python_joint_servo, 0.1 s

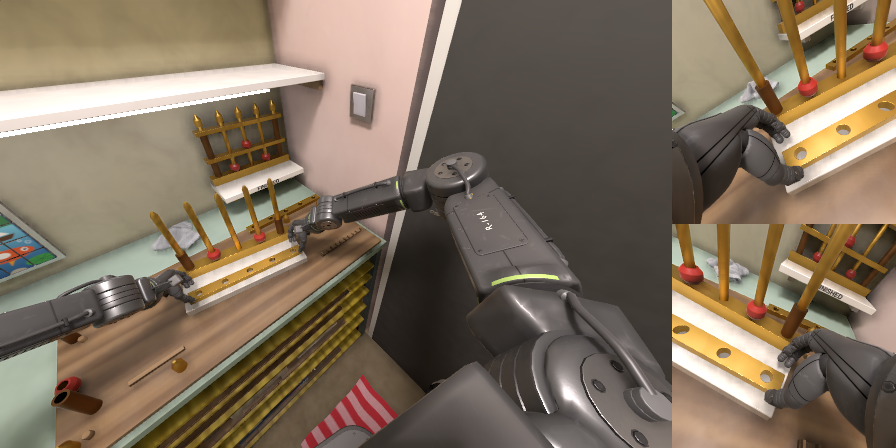R joints 94 39 -123 86 68 -23 67, 618 -153 70, -3 31 -95, 100 10 0, 40, tips 13 13 105, 20 66 105, 5 66 105, -8 34 55, -18 33 49. L joints 96 42 -125 99 44 -34 101, 588 154 70, 3 -31 -95, -99 -10 0, 41, tips 13 -12 104, 20 -66 105, 5 -67 106, -8 -34 56, -18 -32 50. Torso joints 735. Base. Camera 129 -39 592, 66 -34 -67, -46 -89 0
right.servo_j([1.649, 0.683, -2.154, 1.505, 1.186, -0.397, 1.176])
right.gripper.move(0.040)
right.move_thumb(0.013, 0.013, 0.105)
right.move_index(0.020, 0.066, 0.105)
right.move_middle(0.005, 0.066, 0.105)
right.move_ring(-0.008, 0.034, 0.055)
right.move_little(-0.018, 0.033, 0.049)
left.servo_j([1.682, 0.731, -2.184, 1.720, 0.762, -0.596, 1.760])
left.gripper.move(0.041)
left.move_thumb(0.013, -0.012, 0.104)
left.move_index(0.020, -0.066, 0.105)
left.move_middle(0.005, -0.067, 0.106)
left.move_ring(-0.008, -0.034, 0.056)
left.move_little(-0.018, -0.032, 0.050)
torso.move(0.735)
base.move(0.000, 0.000, 0.000)

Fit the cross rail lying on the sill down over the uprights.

right.servo_j([1.602, 0.668, -2.141, 1.478, 1.135, -0.382, 1.208])
right.gripper.move(0.041)
left.servo_j([1.631, 0.722, -2.169, 1.691, 0.715, -0.585, 1.782])
left.move_thumb(0.012, -0.012, 0.104)
left.move_index(0.020, -0.067, 0.105)
left.move_little(-0.017, -0.032, 0.050)
